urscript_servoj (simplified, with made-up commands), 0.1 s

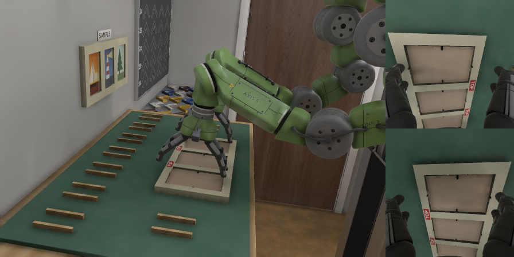R joints -6 -30 71 77 57 -144 -115, 448 -156 68, 12 2 -99, -99 2 -11, 126, tips 18 -90 136, 18 91 136, -18 91 136, -18 -91 136. L joints -17 -34 85 60 48 -132 -116, 453 89 68, 12 -3 -99, 99 -2 12, 126, tips 18 89 137, 18 -90 137, -18 -91 136, -18 91 136. Torso joints 751. Base. Camera 352 924 489, 12 -93 -35, -99 -15 7
right: servoj([-0.1116, -0.5238, 1.2355, 1.3443, 1.0030, -2.5189, -2.0127])
right: rq_move(0)
right: set_thumb([0.018, -0.090, 0.136])
right: set_index([0.018, 0.091, 0.136])
right: set_middle([-0.018, 0.091, 0.136])
right: set_ring([-0.018, -0.091, 0.136])
left: servoj([-0.2888, -0.5913, 1.4854, 1.0518, 0.8362, -2.3044, -2.0302])
left: rq_move(0)
left: set_thumb([0.018, 0.089, 0.137])
left: set_index([0.018, -0.090, 0.137])
left: set_middle([-0.018, -0.091, 0.136])
left: set_ring([-0.018, 0.091, 0.136])
set_torso([0.751])
set_base([0.000, 0.000, 0.0000])

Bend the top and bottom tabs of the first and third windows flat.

right: servoj([-0.0972, -0.5340, 1.2789, 1.2932, 1.0704, -2.5471, -1.9825])
right: set_thumb([0.018, -0.084, 0.140])
right: set_index([0.018, 0.082, 0.141])
right: set_middle([-0.018, 0.082, 0.141])
right: set_ring([-0.018, -0.082, 0.141])
left: servoj([-0.2727, -0.5883, 1.5091, 1.0117, 0.8983, -2.3276, -2.0137])
left: set_thumb([0.018, 0.082, 0.140])
left: set_index([0.018, -0.078, 0.142])
left: set_middle([-0.018, -0.079, 0.142])
left: set_ring([-0.018, 0.079, 0.142])
set_base([0.000, 0.000, -0.0001])
